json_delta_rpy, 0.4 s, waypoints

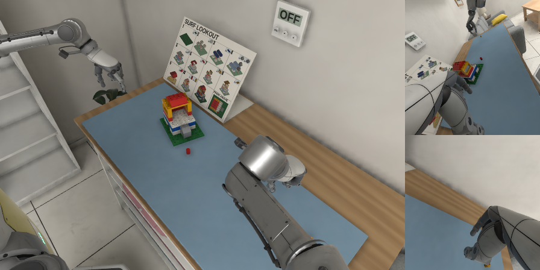R 640 -333 936, 0 0 -100, 94 -34 0, 16, tips 15 28 134, 16 73 136, 7 48 81, -11 43 71. L 593 376 945, 0 0 -100, -41 91 0, 52, tips 11 -4 134, 16 -97 135, 7 -47 80, -11 -43 71. Base. Camera 182 -453 1585, 51 46 -73, 66 -75 0

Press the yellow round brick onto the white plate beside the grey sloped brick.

{"right": {"position": {"x": -22.4, "y": -143.7, "z": -65.4}, "rotation": {"roll": 0.2, "pitch": 0.1, "yaw": 1.1}, "thumb": {"thumb_x": -0.3, "thumb_y": 0.5, "thumb_z": 0.1}, "index": {"index_x": -0.4, "index_y": 0.4, "index_z": 0.0}, "middle": {"middle_x": -0.1, "middle_y": -0.1, "middle_z": 0.0}, "ring": {"ring_x": 0.0, "ring_y": 0.0, "ring_z": 0.1}}, "left": {"position": {"x": 0.0, "y": -0.6, "z": 0.5}, "rotation": {"roll": 0.0, "pitch": 0.1, "yaw": 0.0}, "thumb": {"thumb_x": -0.1, "thumb_y": 0.7, "thumb_z": -0.1}, "index": {"index_x": 0.1, "index_y": 0.2, "index_z": -0.1}, "middle": {"middle_x": -0.8, "middle_y": 0.3, "middle_z": -0.6}, "ring": {"ring_x": 0.0, "ring_y": -0.2, "ring_z": -0.3}}}
